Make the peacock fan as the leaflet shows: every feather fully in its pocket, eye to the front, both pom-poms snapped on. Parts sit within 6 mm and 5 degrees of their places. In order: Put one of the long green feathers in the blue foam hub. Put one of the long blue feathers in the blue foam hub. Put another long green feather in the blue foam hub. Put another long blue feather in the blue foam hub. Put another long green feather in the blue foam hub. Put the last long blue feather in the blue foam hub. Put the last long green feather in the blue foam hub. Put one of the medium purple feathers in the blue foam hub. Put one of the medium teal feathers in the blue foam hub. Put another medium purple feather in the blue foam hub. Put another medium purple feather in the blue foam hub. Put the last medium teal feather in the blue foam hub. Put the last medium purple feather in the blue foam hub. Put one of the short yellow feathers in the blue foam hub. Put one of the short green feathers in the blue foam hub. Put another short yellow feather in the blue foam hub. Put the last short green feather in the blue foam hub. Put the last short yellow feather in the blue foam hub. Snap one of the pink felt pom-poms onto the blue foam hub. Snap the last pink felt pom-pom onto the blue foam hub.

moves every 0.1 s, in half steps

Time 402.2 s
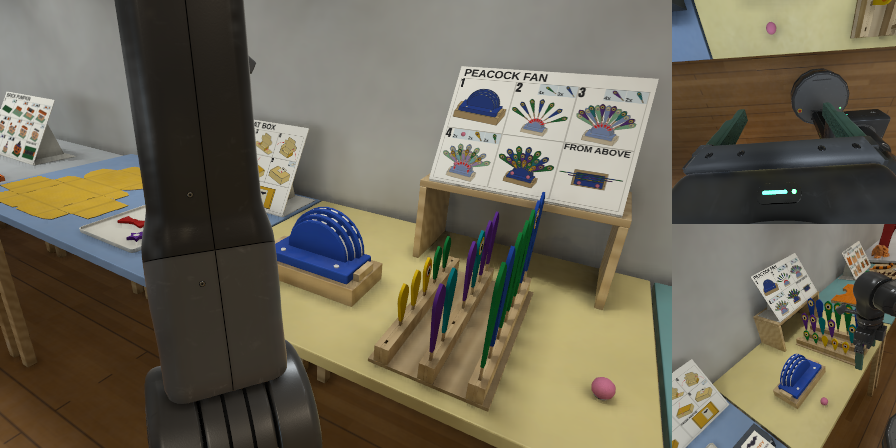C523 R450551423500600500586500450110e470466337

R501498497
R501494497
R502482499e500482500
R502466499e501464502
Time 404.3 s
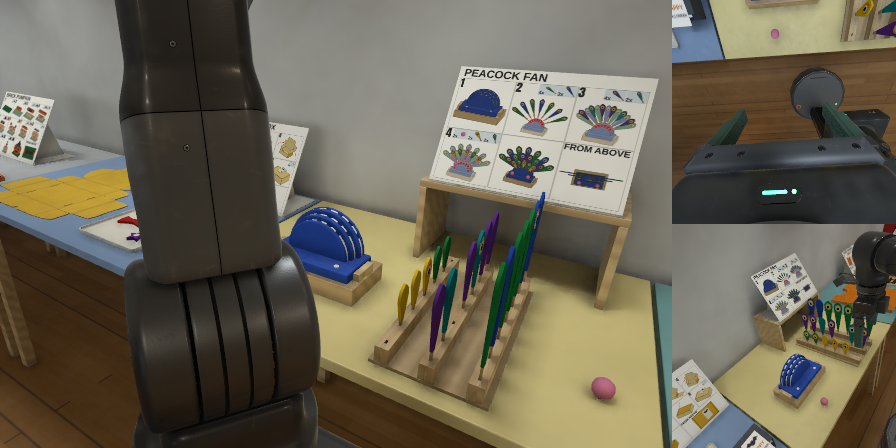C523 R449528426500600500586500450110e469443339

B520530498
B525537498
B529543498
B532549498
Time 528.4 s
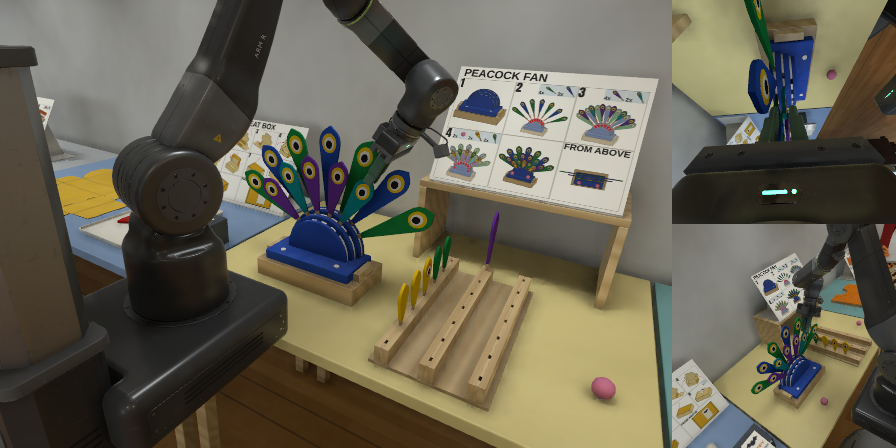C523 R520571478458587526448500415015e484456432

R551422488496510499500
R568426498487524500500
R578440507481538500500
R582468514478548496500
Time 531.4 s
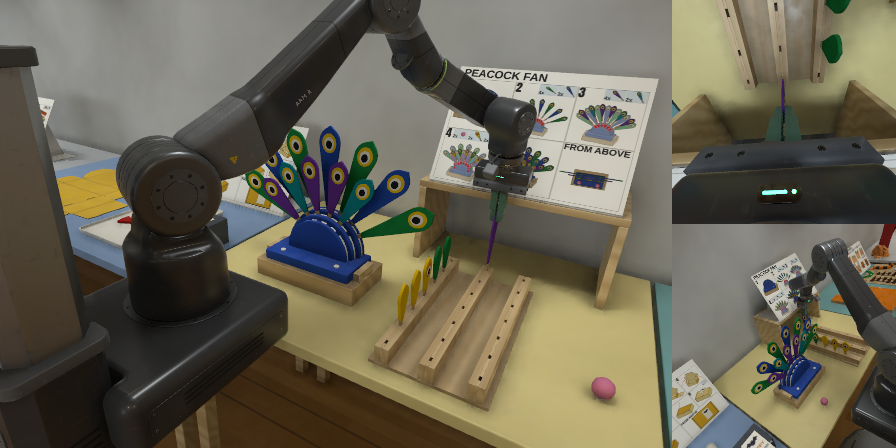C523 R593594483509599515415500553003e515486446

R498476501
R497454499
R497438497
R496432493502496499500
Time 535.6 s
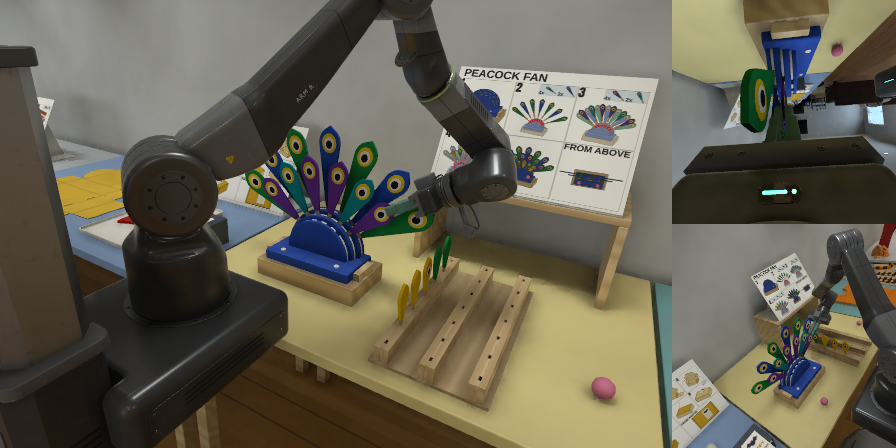C523 R529586472426549546447500415003e518481432

hold
R494500500
hold
hold
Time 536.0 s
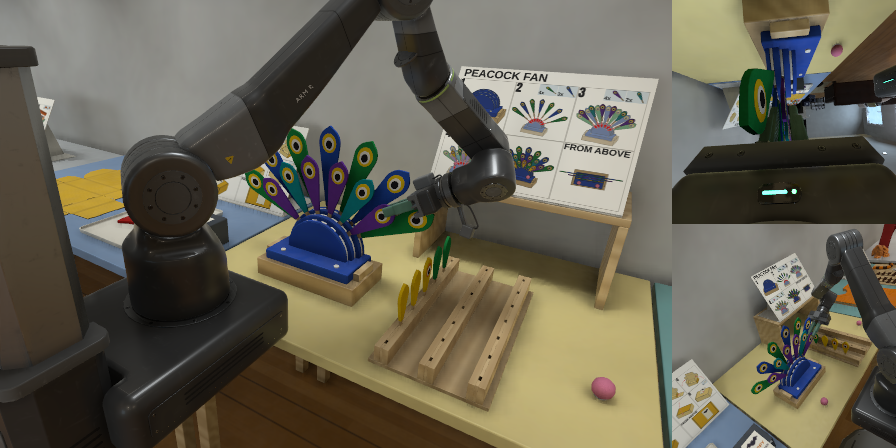C523 R529587472426549545448500415015e518482433

R506490494
R519478488499500498500
R538466482493502490500
R555456483484500476500
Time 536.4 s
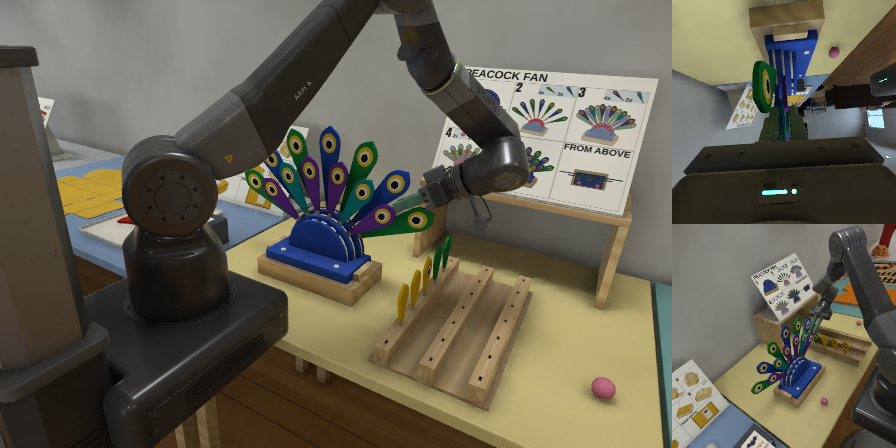C523 R535581469429555544447499415015e517479430

R552454478478500463539
R534456462473500454500
R511458442470500451500
R487460424468500451500
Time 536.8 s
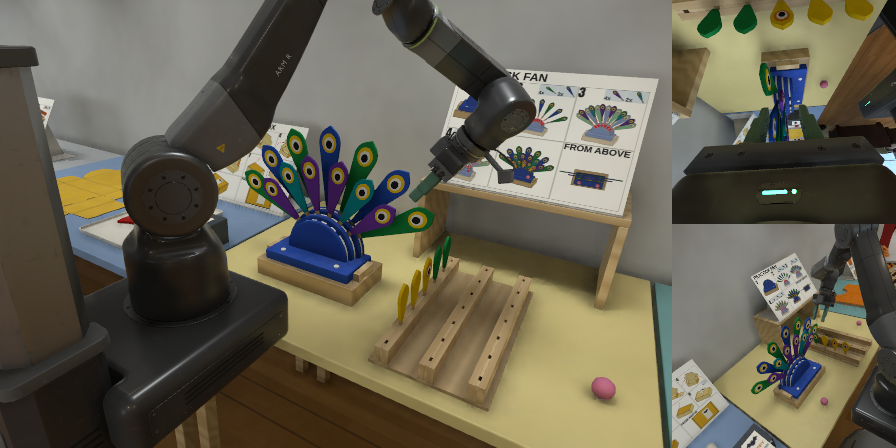C523 R542572459452583530447500415052e503465426

R468464422471500454500
R458470433474498458500
R459476450480498469500
R463482468486500481500
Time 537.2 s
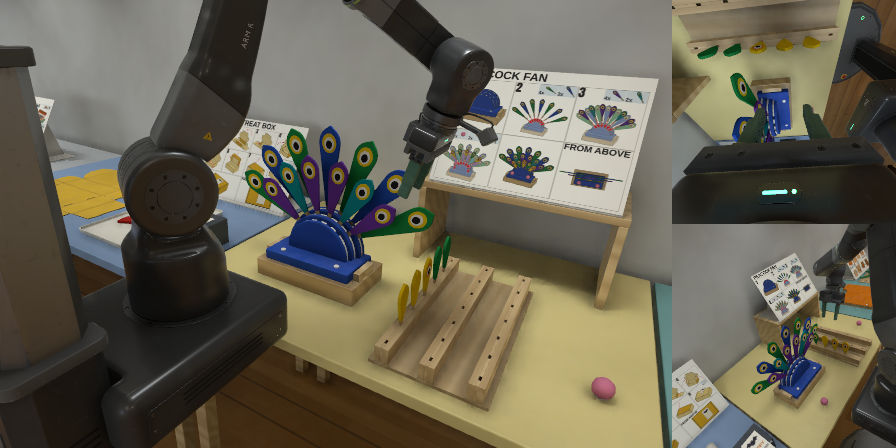C523 R534566446476596515448501415054e481451419

R475488480493500492500
R487494491
hold
hold
hold
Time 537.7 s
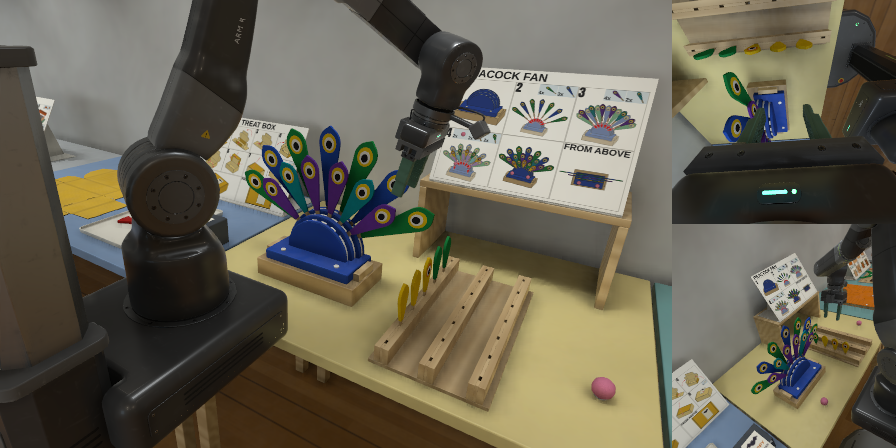C523 R532565445479597514448500415054e476448417

hold
R498504501
R498514501e500514500
R497528499e497530499
R497540499e497540499
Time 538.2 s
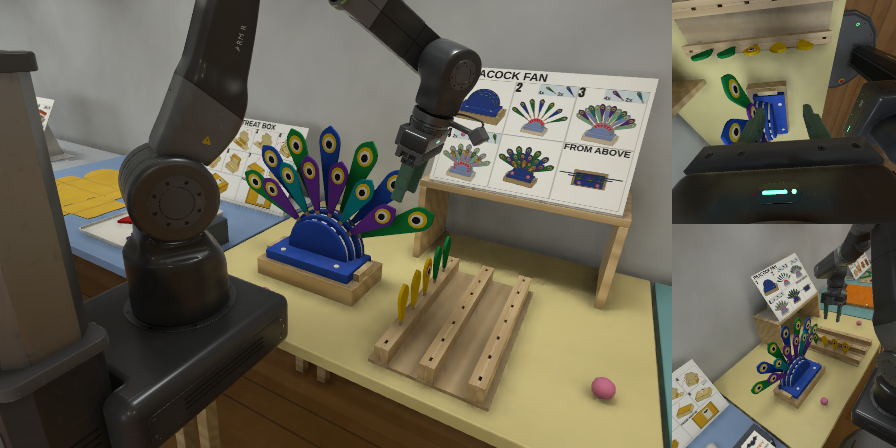C523 R532569445478597513448500415054e476452417

R497548499e503544503
R498548501e503544503
R498546501e503542501
R497540499e500540500
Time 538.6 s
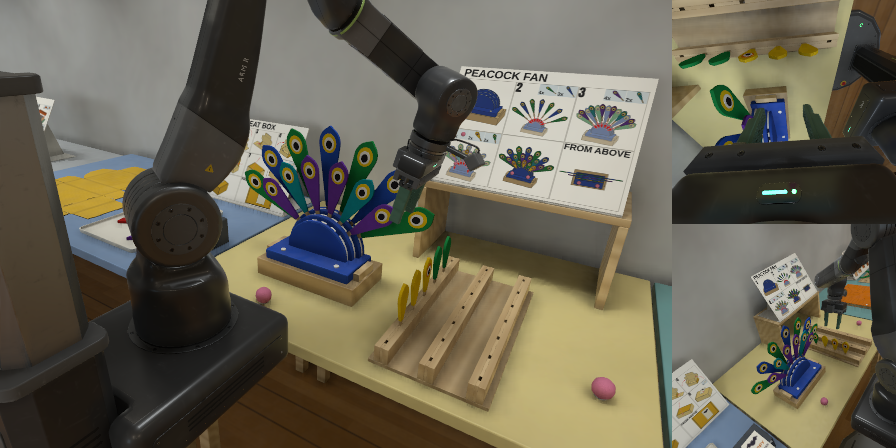C523 R532579445478597514448500415054e477461417

R497538499e498540501
R498538501e498540501
R498538501e498540501
R497538499e498540501
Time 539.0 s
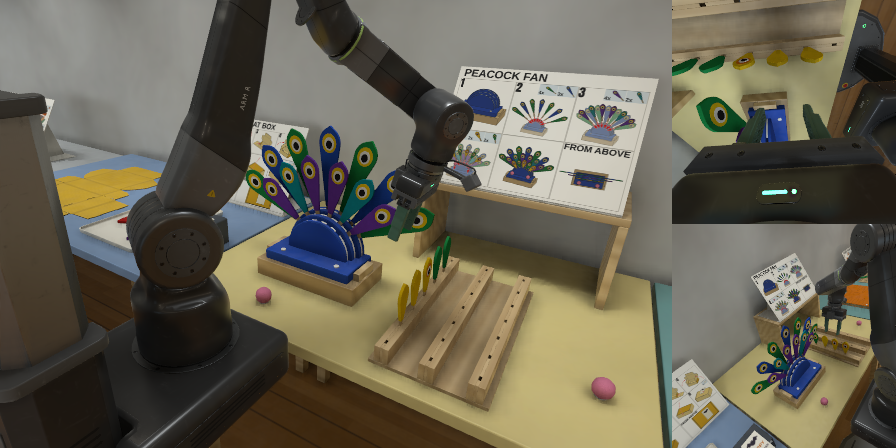C523 R532588445478597514448500415054e477470417

R497538499e497540499
R498530501e493538498
R500516500e492526496
hold
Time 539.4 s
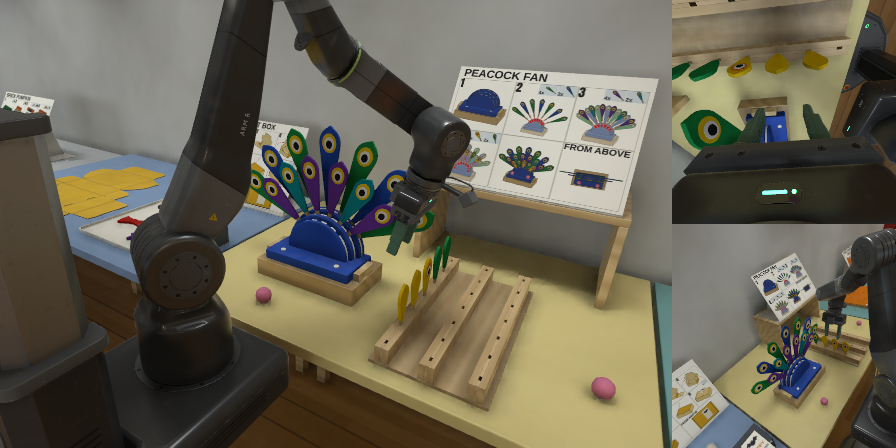C523 R532595445478597513448500415054e476478417

R497500499
hold
hold
hold
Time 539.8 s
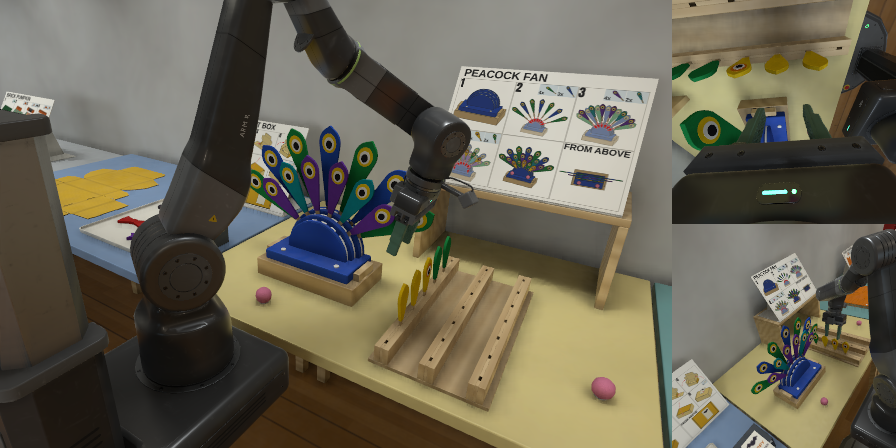C523 R532595445478597514448500415054e476478417

R500502485492500488500
R501506468484500476500
R497516451476500463500
R498526440471500454500
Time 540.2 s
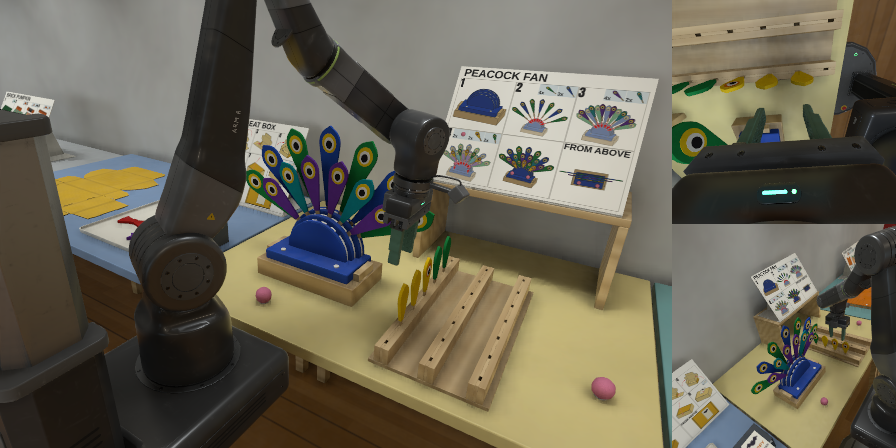C523 R532598437499600500447499415054e470476415

R499532442471500454500
R500538452475500460500
R502548472483500474500
R504554486494500487500
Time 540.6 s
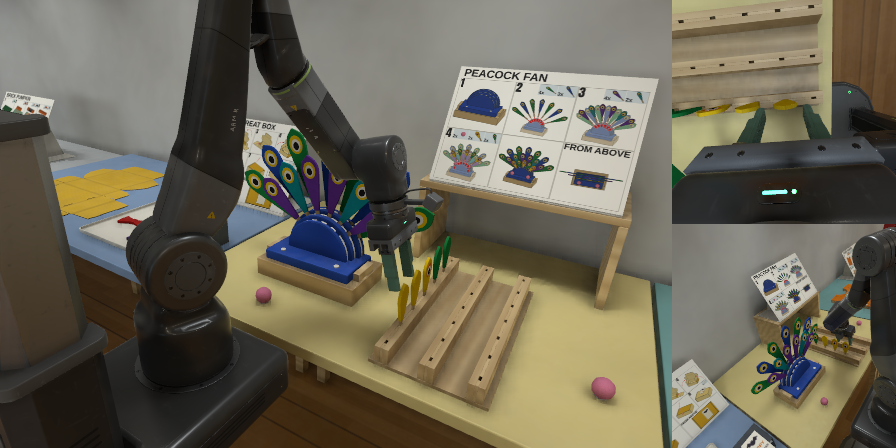C523 R533607428523596485447499415054e468476417

R504548492
R503534495
R499518498
R500506500
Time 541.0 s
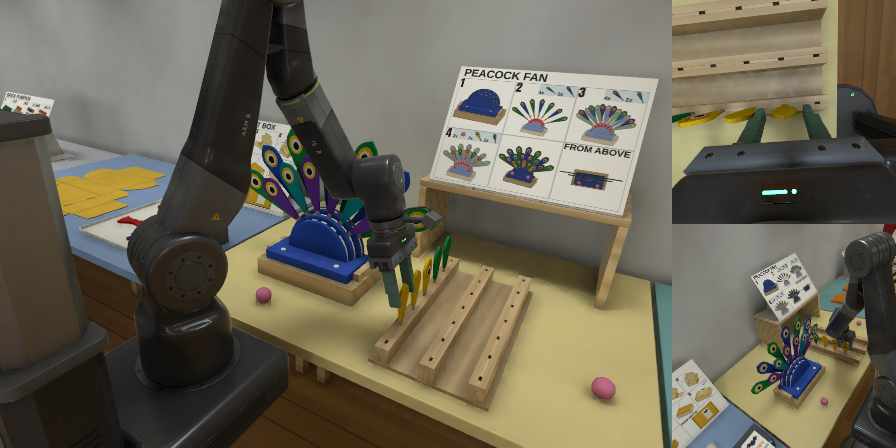C523 R533613428523596485447500415054e475478421

hold
hold
hold
hold
R500500500
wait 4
R497496499500500500497
hold
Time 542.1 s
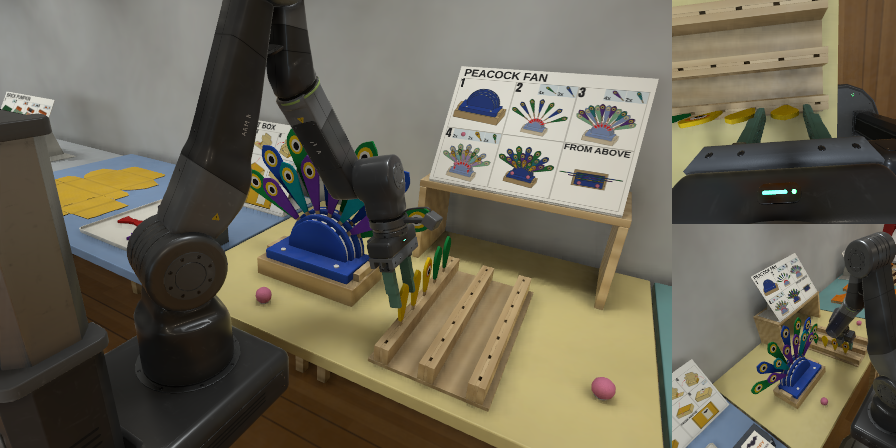C523 R533613428523596485447500415054e475478421

hold
hold
R500500500500500500497
hold
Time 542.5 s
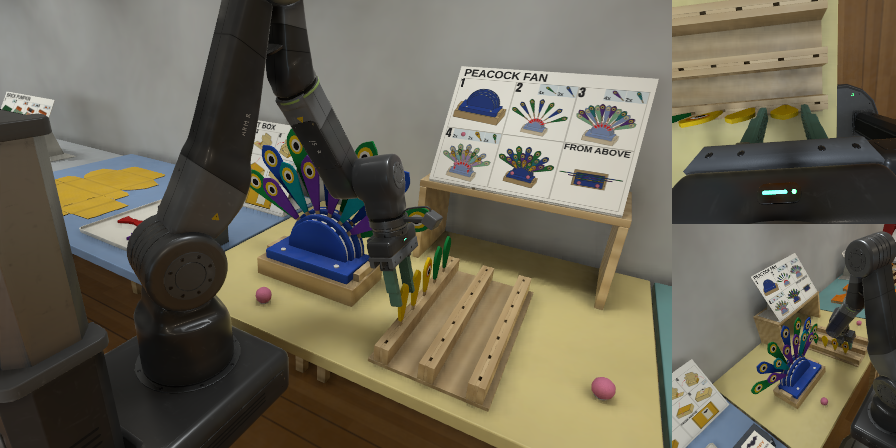C523 R533613428523596486447500415048e475478421

R498498501500500500497
R498498501
R498500501500500500497
hold
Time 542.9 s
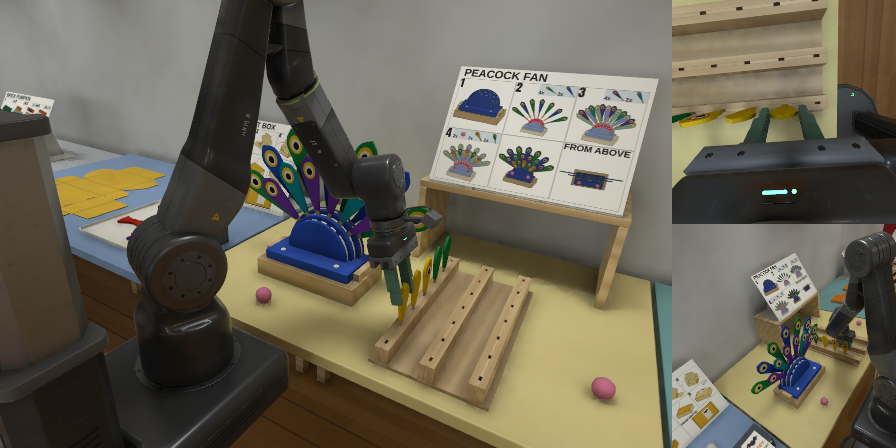C523 R533613428523596485447500415042e475478421

R499498498499500498497
R499498498
R498500501500500500497
R498500501
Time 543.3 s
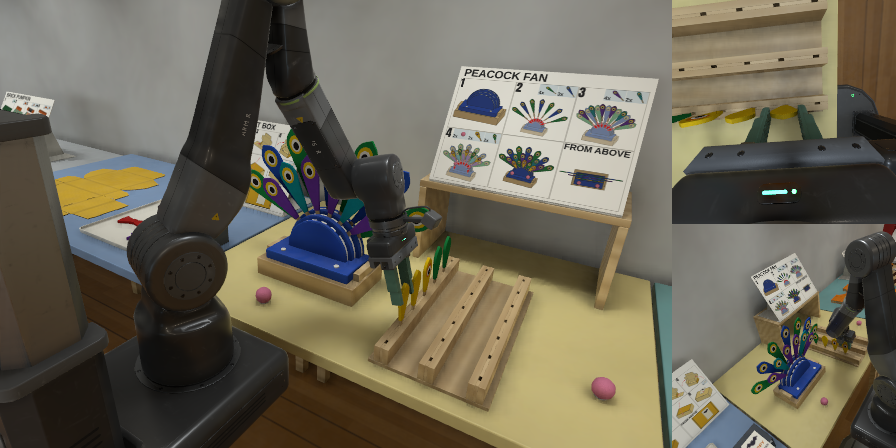C523 R533613428524596485447500415038e475478421

R500496500500500500497
R497478499500500500497
R497458499500500500497
R498448501500500500497
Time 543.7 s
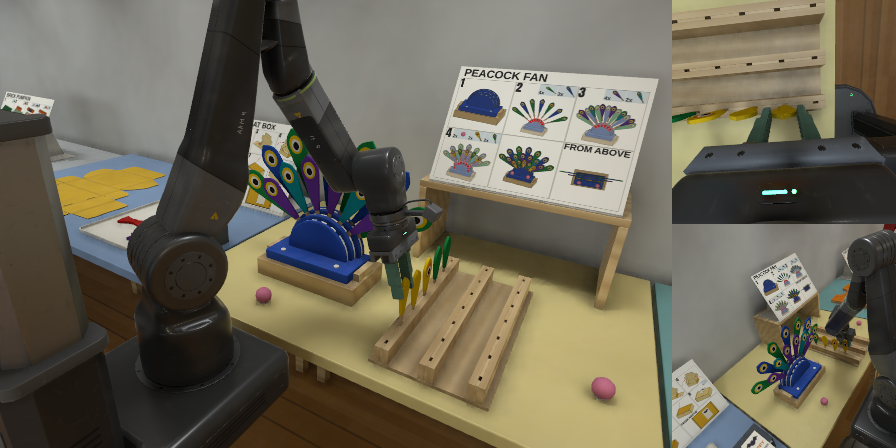C523 R533608428524596485447500415036e471477419

R497446503500498500497
R491450513497494499497
R479458527497488499497
R461464550492474496497
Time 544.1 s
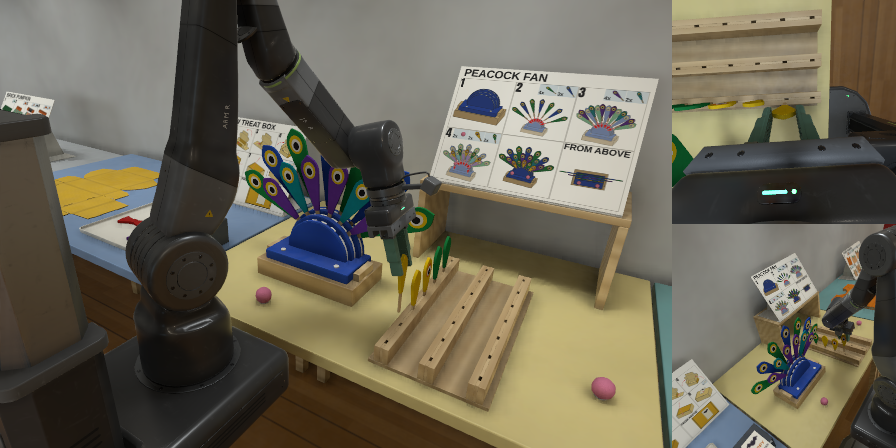C523 R531598431525596486452499413033e461473414

R446468569487460493497
R432472578487454493497
R426476579486452494500
R421478575483452493497
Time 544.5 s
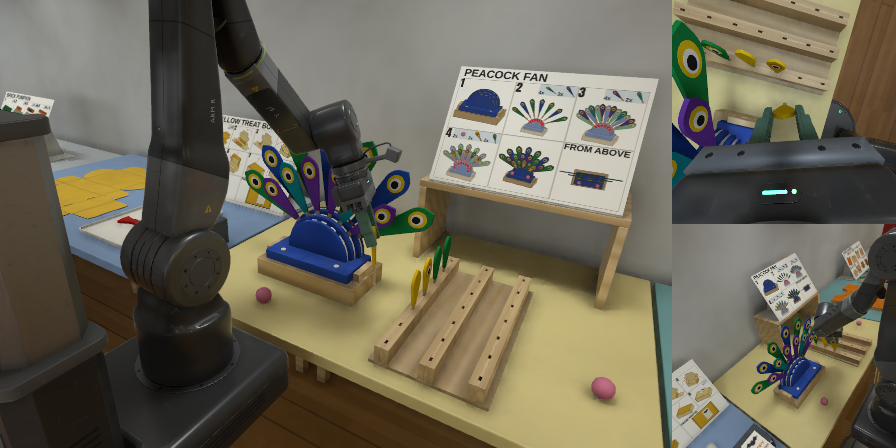C523 R518592447535593486482492402032e451472412

R420480573483454493500
R417480572484454495497
R415480570481454493500
R415478570479454494497
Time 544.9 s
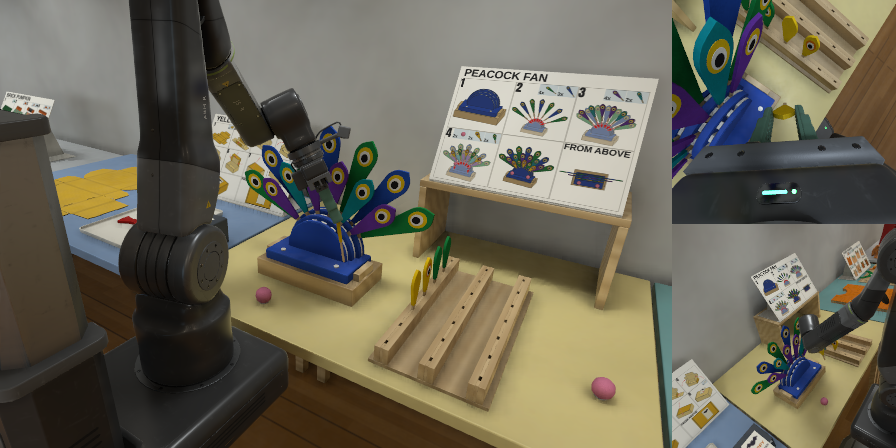C523 R500587462546588487515478404031e445471411

R417480570477456494500
R420482573477456493500
R422484579475456493497
R425488584473456494500
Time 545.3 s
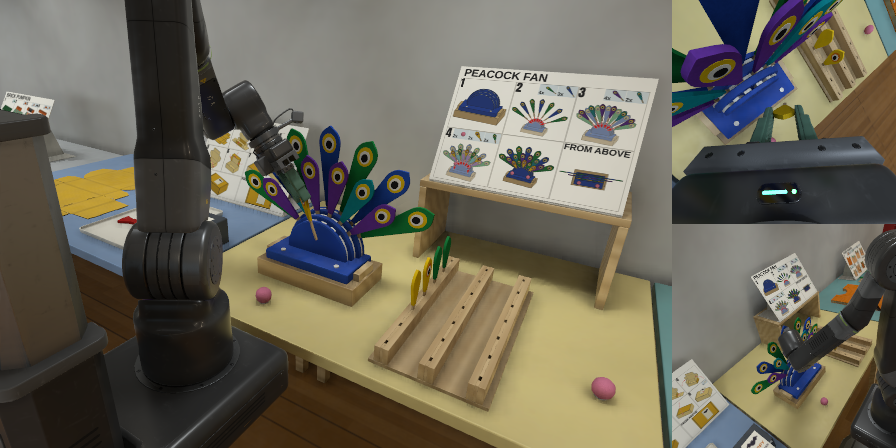C523 R482582478555583488543460419030e440472418

R432492586472458492500
R441496587472458490500
R451502584472460492497
R466508571475468493500
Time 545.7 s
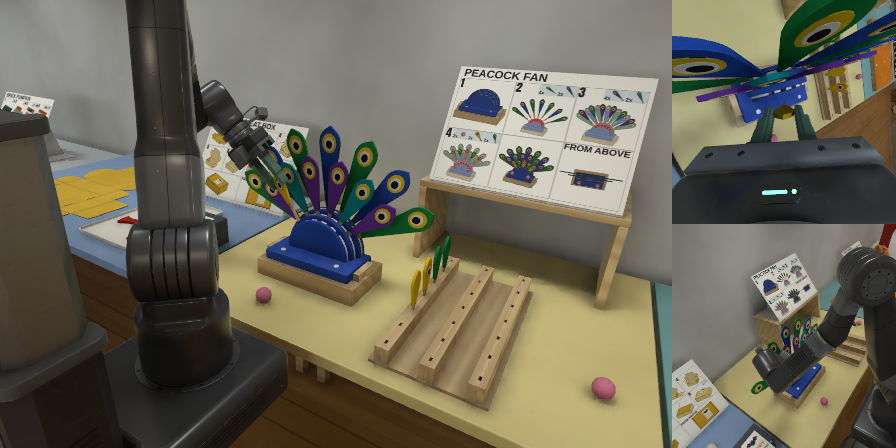C523 R468581497564576490561442446029e433477434

R481514554482476495500
R495518531489486497500
R505518511496494499500
R508512500
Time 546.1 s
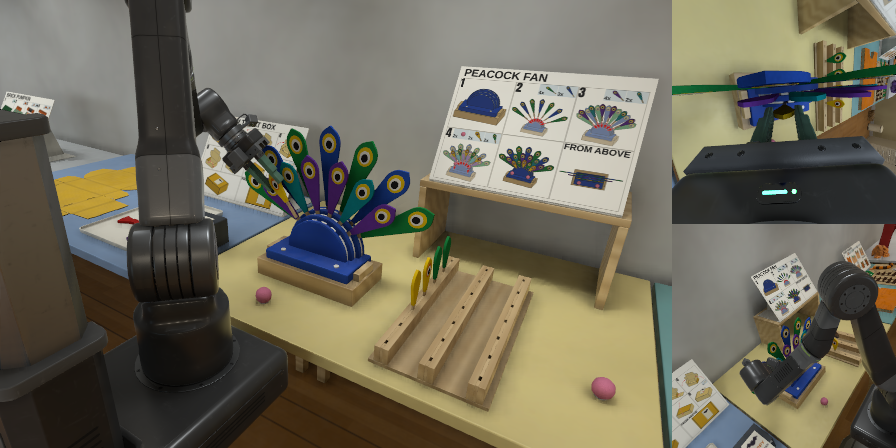C523 R466585505567573490565435460029e430481443

hold
hold
hold
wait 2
R503498497
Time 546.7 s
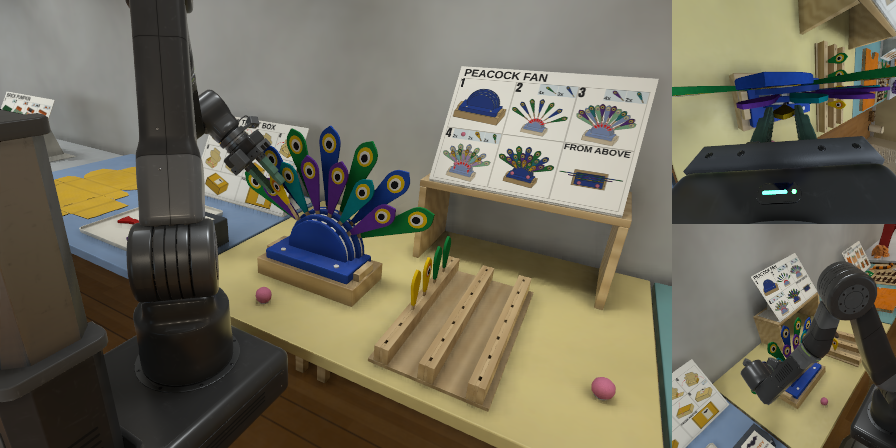C523 R466586504567574491565435460029e430481443

hold
hold
hold
R506504494
R512510490502500499500
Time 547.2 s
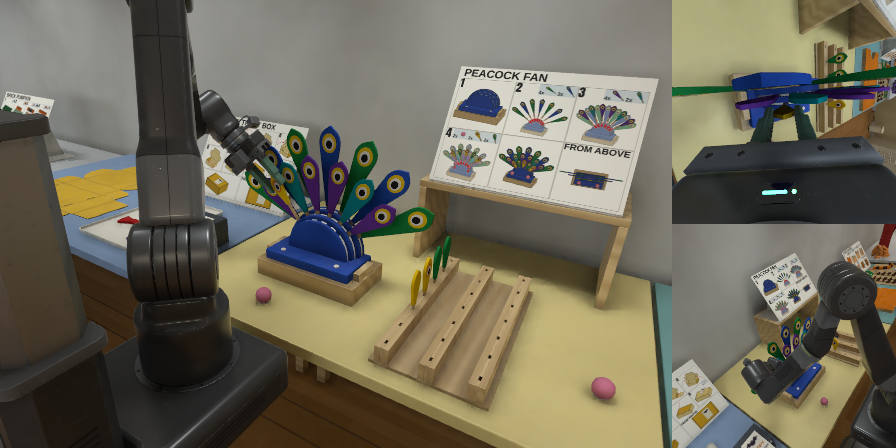C523 R467586504567574491565436460029e431481443

R514512490
R514516490
R517522486
R521526485
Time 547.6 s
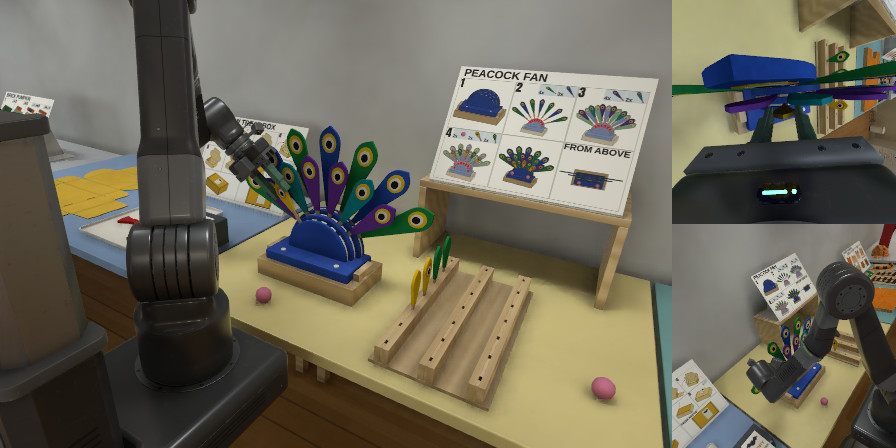C523 R470590502567573491565436459029e432481444

R519526486
R515522489
R510512493
hold
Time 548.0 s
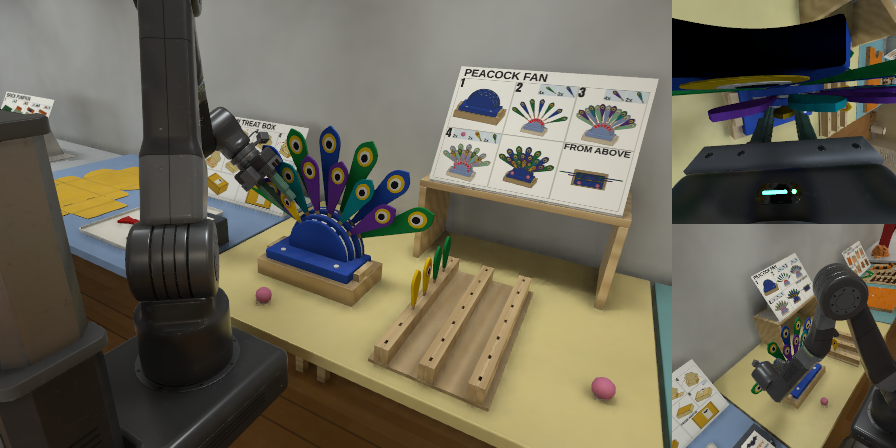C523 R473594500567573491565436460029e433482446

hold
R503502497500500500512
hold
hold
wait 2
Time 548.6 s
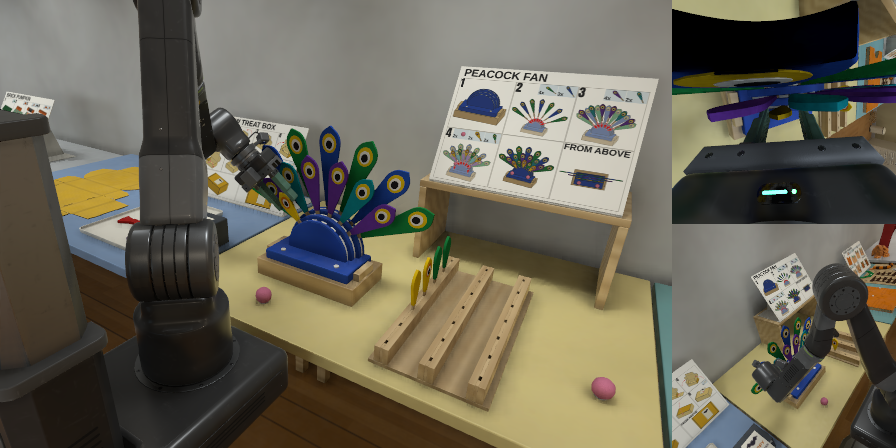C523 R473595500568573491565435460041e433482446

R501498497
R494488500
R478472505
R477458499505506503500
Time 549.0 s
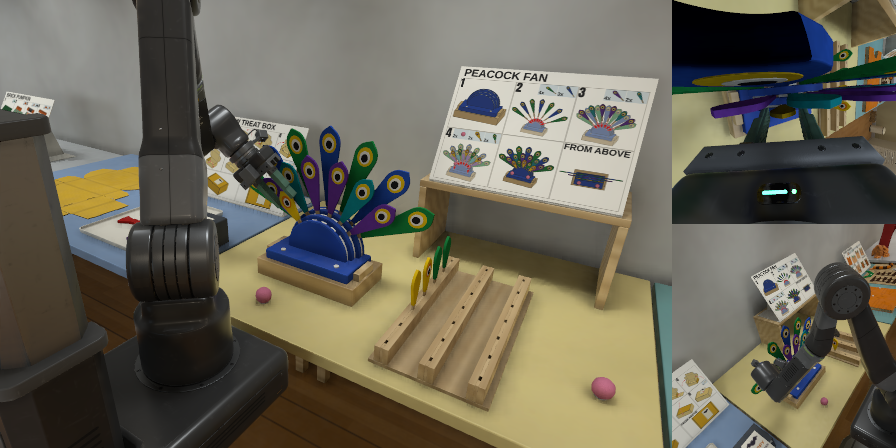C523 R471592501567573491565436459041e432482444

R486450481513512509500
R510446459521520514500
R537446438529530518500
R560452429532534522500
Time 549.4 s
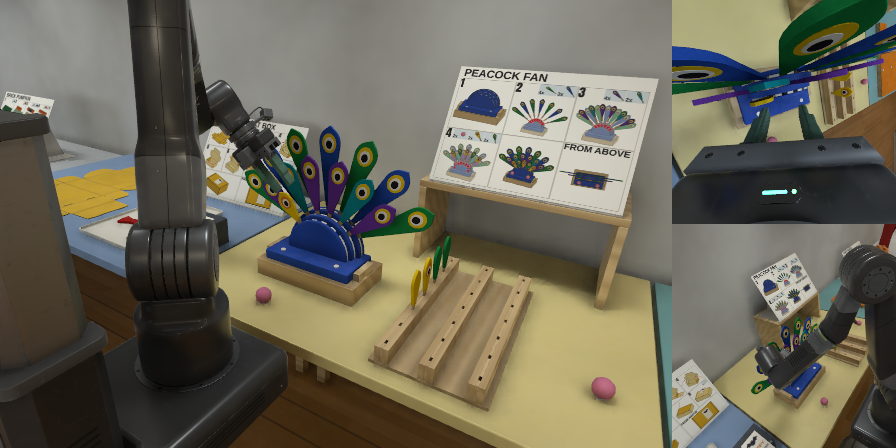C523 R473581493559581493563449441041e437475427

R572458428527534521500
R579464430522532518500
R584470432520528517500
R589474435519528515500
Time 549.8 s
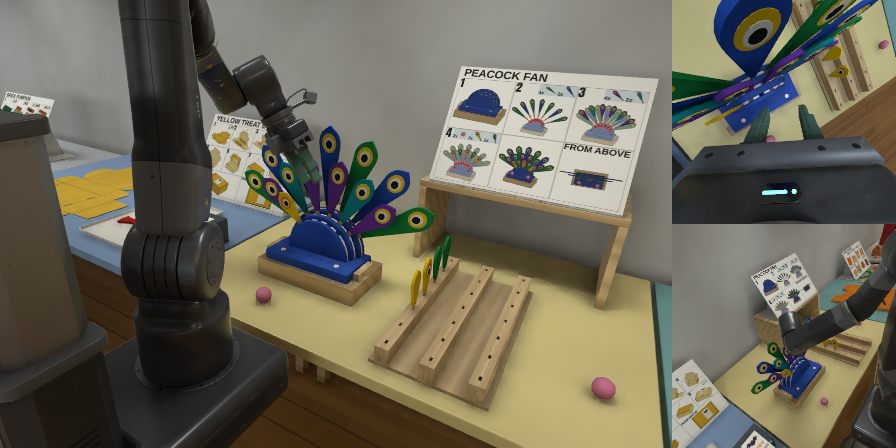C523 R490573478544590497552471420041e442471406

R592478438517528516500
R595482441515528516513
R598486445513528515500
R600490450511528515500
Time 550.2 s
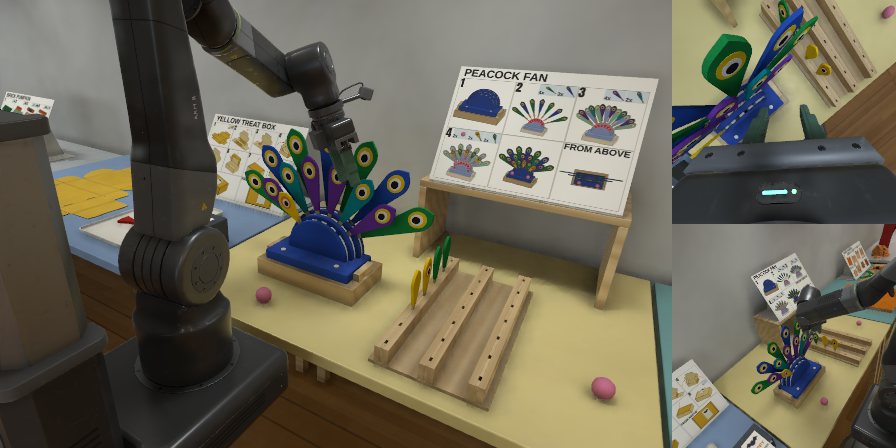C523 R511569465532595501536488408055e443470400

R601496454512528517500
R604504457512530517500
R606512463510532520500
R607522473511536522500
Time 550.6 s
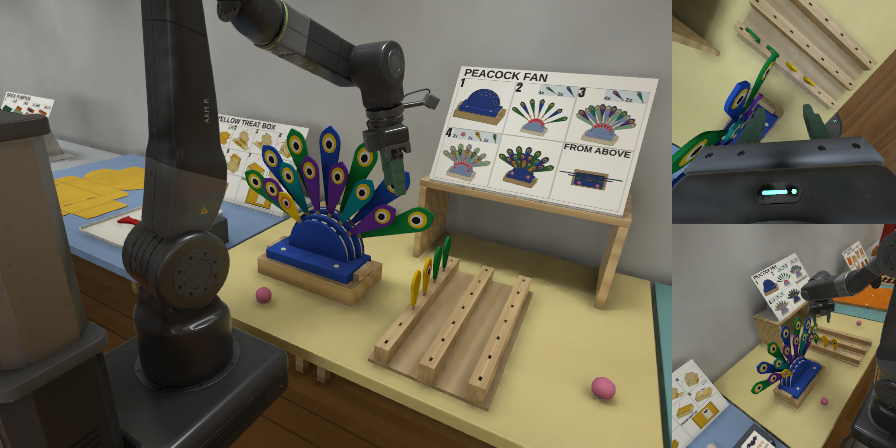C523 R533569456519598504516501401054e453471408

R605532482509540522500
R596548493508542525500
R585564509509544529500
R567578525505548530500
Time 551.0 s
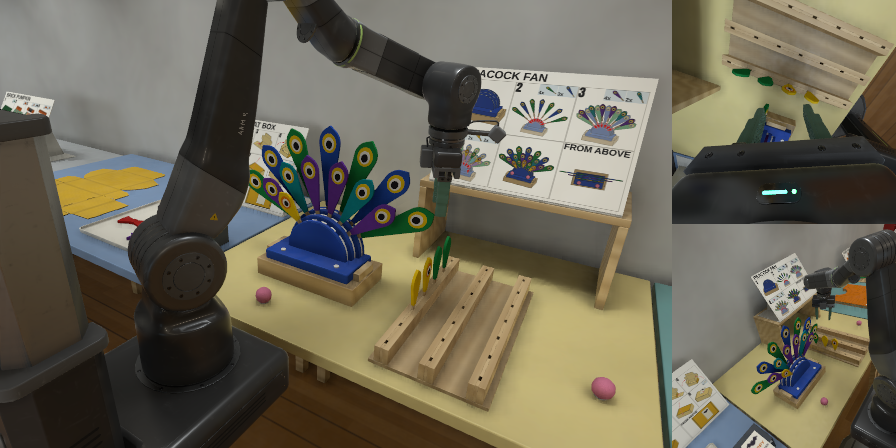C523 R554580455500600508483508402054e477479420

R543590539503548530500
R518594545503542529500
R501590544501534523500
R494578535500522515500
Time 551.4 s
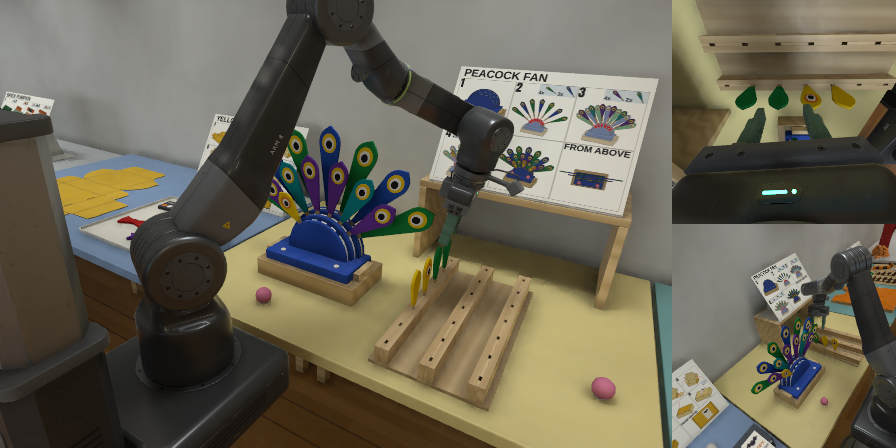C523 R560600464482598511452501412054e497492431

R490564522500510506500
R490550509
R493540504
R494526502
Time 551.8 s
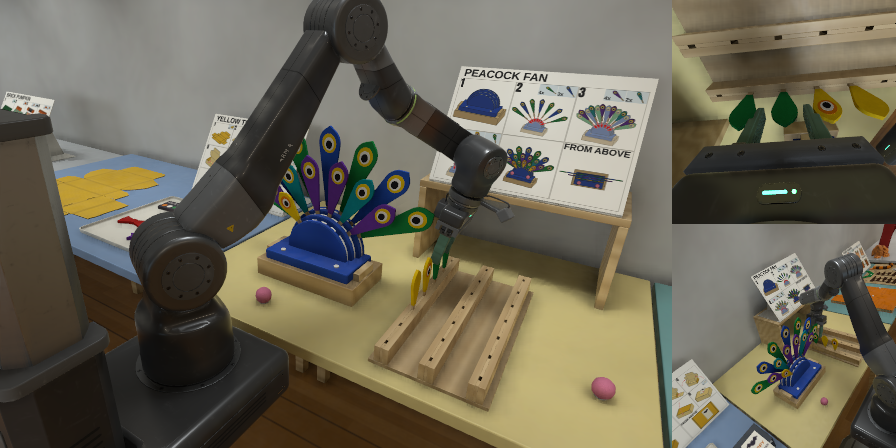C523 R559612467479597512448499415054e502498435

hold
hold
hold
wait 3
R496498501
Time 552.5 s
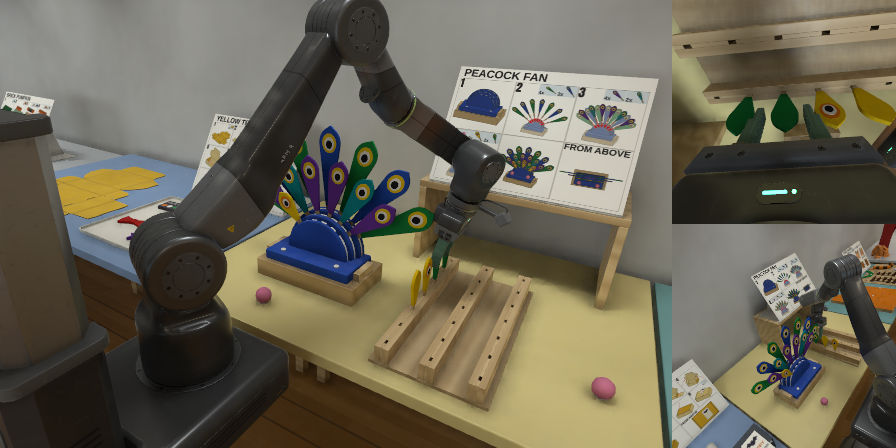C523 R559613468480597512448500415054e502498436

hold
R496498499
hold
hold
